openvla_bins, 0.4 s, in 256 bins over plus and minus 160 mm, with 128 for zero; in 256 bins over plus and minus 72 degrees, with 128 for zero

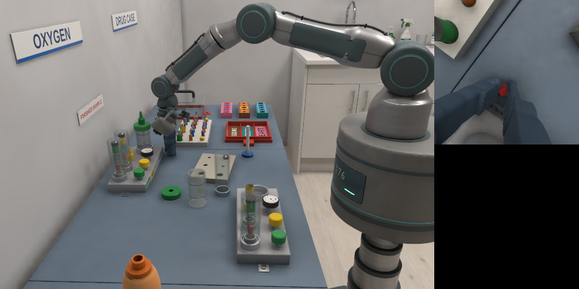R -168 29 1291, 2 92 40, 35 37 -86, 11. Base. Camera 549, -2 -92 -40

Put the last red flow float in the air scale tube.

136 89 94 128 126 127 27 128 128 128
